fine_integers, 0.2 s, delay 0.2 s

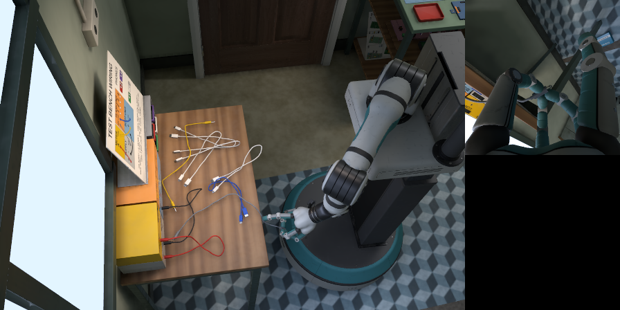R 383 188 710, 71 2 -70, -2 100 0, 7, tips 0 -11 132, 89 -29 146, 7 10 132, -7 10 132, -89 -29 145. Base. Camera 628 781 2360, -5 -49 -87, -99 11 0
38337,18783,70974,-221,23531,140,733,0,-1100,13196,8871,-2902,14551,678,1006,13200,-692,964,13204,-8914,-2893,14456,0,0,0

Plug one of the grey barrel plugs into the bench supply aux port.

38358,18786,70947,-246,23574,132,7446,0,-5850,15074,8621,-2802,14601,3472,4732,15113,-3405,4741,15124,-8661,-2794,14611,26,-1,-1
